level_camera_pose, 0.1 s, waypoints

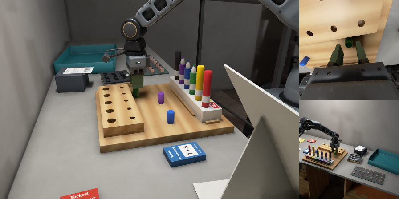R -53 306 811, 0 100 0, -23 0 97, 36. Base. Camera 386, -1 42 91, 100 2 0
R487576453500600500477500597036 B500500500

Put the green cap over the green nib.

R487584453500600500477500597036 B500500499
